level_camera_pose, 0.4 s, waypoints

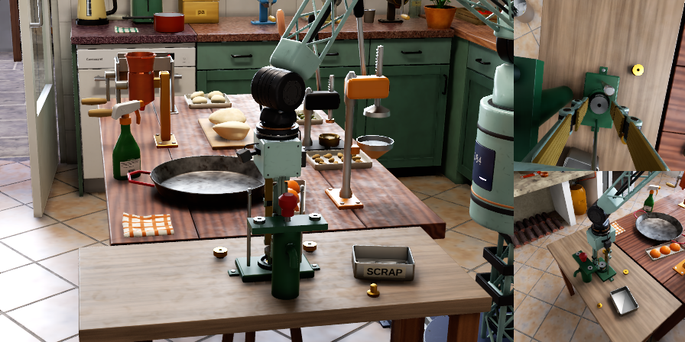R 51 728 1733, 0 100 0, -19 0 98, 57. Camera 1562, 0 31 95, 100 -1 0
R513682683500600500481500598057

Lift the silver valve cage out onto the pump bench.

R513684683500600500480500598057
